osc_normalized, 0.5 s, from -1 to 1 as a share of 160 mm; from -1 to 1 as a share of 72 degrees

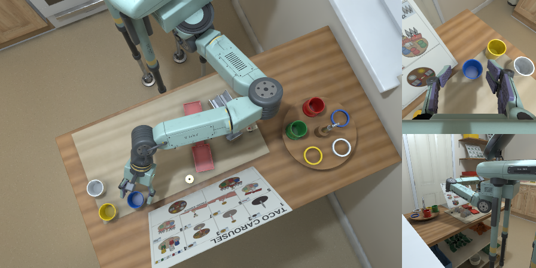R 539 -486 115, 35 -55 -76, -84 -54 0, 75. Base. Camera 646 -304 1120, -13 11 -99, 62 78 0

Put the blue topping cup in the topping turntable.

[-0.012, -0.067, -0.071, 0.001, -0.002, 0.000, -0.25, 0.000, 0.000, 0.000]
